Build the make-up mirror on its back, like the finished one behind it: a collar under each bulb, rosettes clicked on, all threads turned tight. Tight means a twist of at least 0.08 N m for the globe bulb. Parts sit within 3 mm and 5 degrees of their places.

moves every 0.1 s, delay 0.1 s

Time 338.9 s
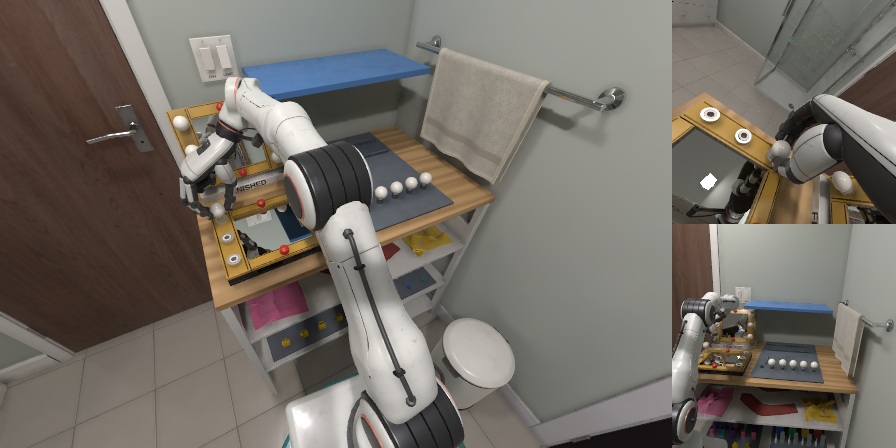C545 R423622384498600494412496453030t521542676i534593678m509594677r486561579l469560572e501555318 E480545

R502500498501519501500
R503500498501519500500
R502500499501517500500t502510498i499494499m500495499
R502500499501510500500t501503500i500498500m500498500
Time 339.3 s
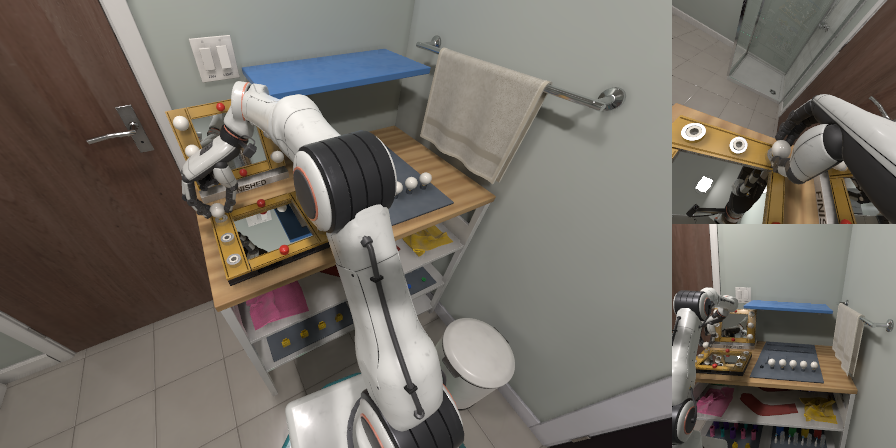C545 R423622384497600495402496483030t522543676i534594678m509594677r486561579l469560572e507546308 E480545

Rt500499500i500501500m500501500
R502501499500501500500t500498500
Rt500498500i500501500m500501500
Rt500497500i500502500m500502500
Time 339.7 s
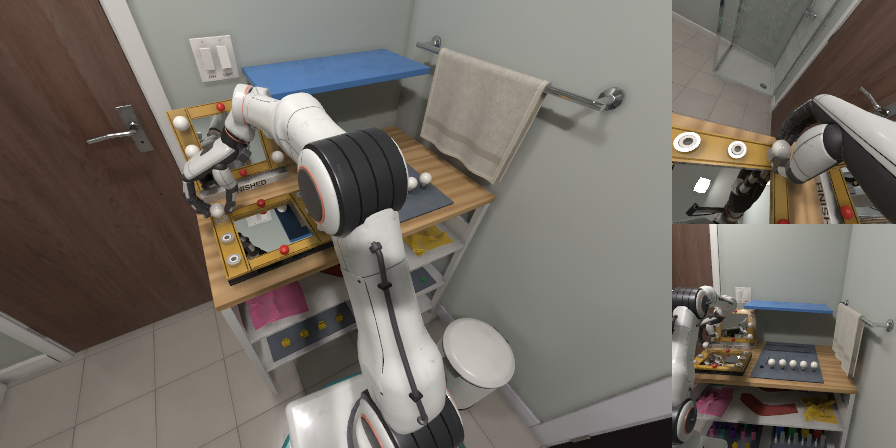C545 R423623384496600496401496489033t521541676i534595678m509596678r486561579l469560572e507545307 E480545

Rt500493500i500506500m500506500r500499502l500499502
Rt500492500i500507500m500508500r500500505
Ri500504500m500505500r500499506l501497507
Rt500497500m500501500r500495507l502496506
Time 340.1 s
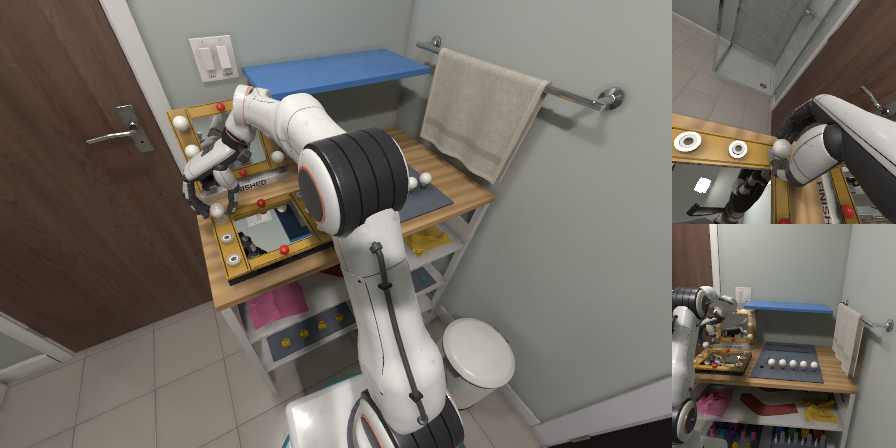C545 R423623384496600496401496489045t521535676i534601678m509602678r486561582l468559574e507545307 E480545

Rm500498500r500497508l501498507
R499498500502500499500l501499505
R498497500503500498500r500500503l500501504
R499496499503500498500r500500503l501500502
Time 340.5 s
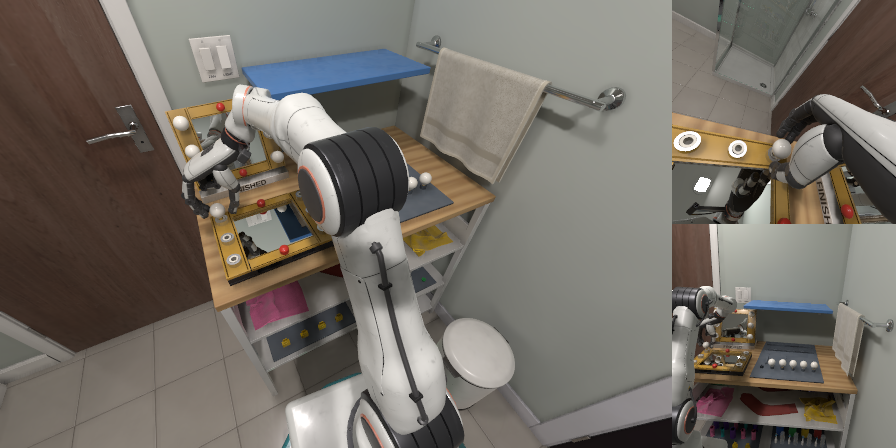C545 R422623384498600497401497489049t521532676i534602678m509602678r486558592l470555583e507545306 E480545

R500498499502500498500
R500499499
hold
hold
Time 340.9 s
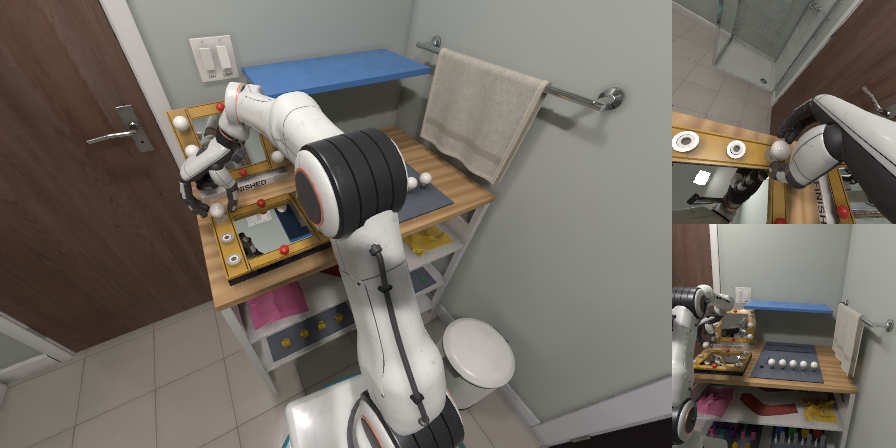C545 R422622384500600500401500489049t521532676i534602678m509602678r486557594l470555584e507544305 E480545

hold
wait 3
R501498499500489500500
R500498499500477500500t500502500i500496500m500497500
R500500500500469500500t500503500i499498500m500499500r500500499
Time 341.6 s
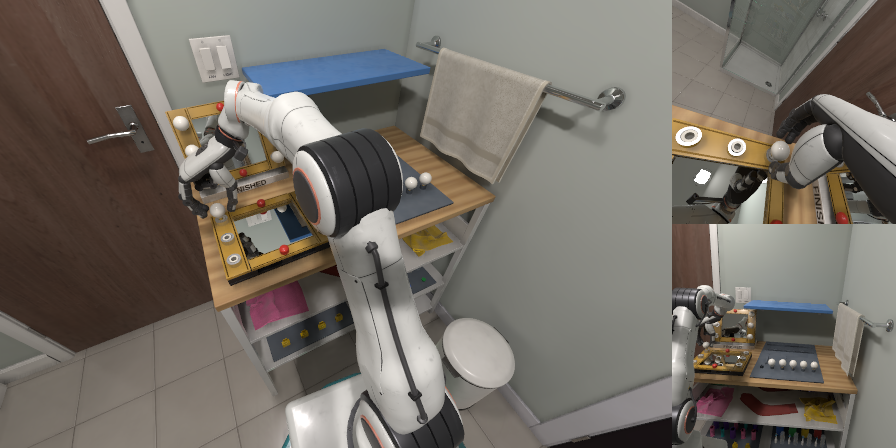C545 R422622384500600500404500472048t521532676i534601678m509601678r486557594l470555584e504547310 E480545

R500500499500464500500t500501500i500498500m500499500r500499500
R500500499499466500500t500505500i500494500m500495500r500499500
R500500499499471499500t500510500i500489500m500489500r500500501
R500500499499483499500t500511500i500494500m500489500
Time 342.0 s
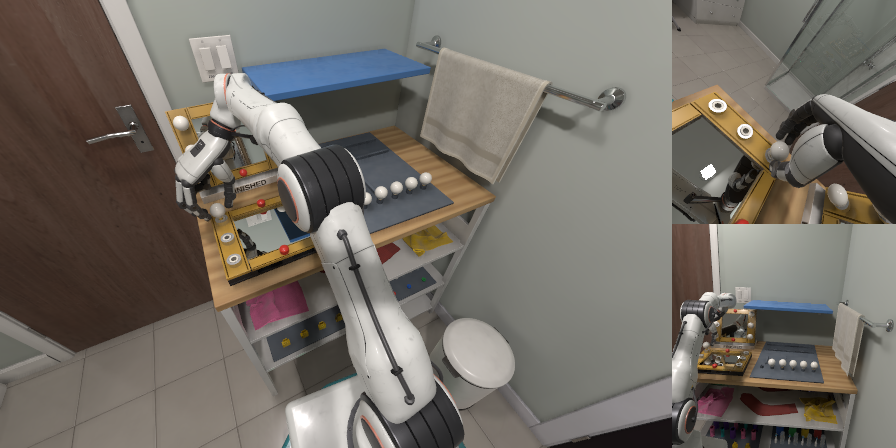C545 R422622384499600501428500430035t522538677i534594678m509595678r486557594l470555584e496561322 E480545

Rt500498500i500494500m500495500
R501500498499509499500t500503499i499496499m500500499r500500499
R501500499499522499500t501513497i499493498m500496498r500501497l500501498
R502499500500533500500t502522494i499491497m500492497r500500496l501500496
